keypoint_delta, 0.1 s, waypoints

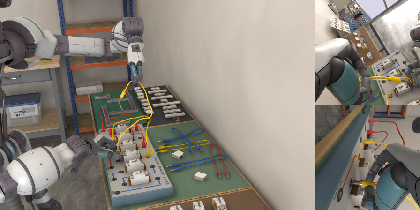R -192 758 1298, 81 52 27, -24 -13 96, 0, tips 22 43 132, 28 69 135, 8 55 79. L -110 465 1378, 0 100 -3, -24 3 97, 0, tips 25 -49 133, 28 -63 134, 9 -56 78. Base. Camera 843, -1 38 92, 100 4 0

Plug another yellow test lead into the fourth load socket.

R500505500501501496499499504t505522489i503480487m500500500 L499500500501500504503499496t503478487i505519486m500500501 B500500500
